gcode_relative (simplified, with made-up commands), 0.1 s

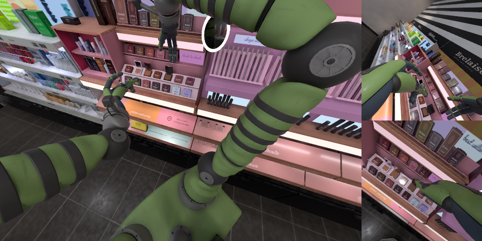R 451 -327 263, -10 19 -98, 62 -76 -21, 0, tips 68 108 100, 23 118 142, 6 119 144. L 430 -166 257, 43 -90 -6, -90 -43 -2, 9, tips 17 -43 146, 23 -110 144, 5 -23 96. Camera 29 -49 513, 48 -39 -79, -64 -77 0

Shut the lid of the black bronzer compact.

T1 G91 G1 X9.9 Y-0.7 Z-4.9 A-1.4 B-1.4 C-0.8 S0.3
T2 G91 G1 X7.8 Y-17.6 Z-12.2 A1.2 B1.5 C0.8 S7.7
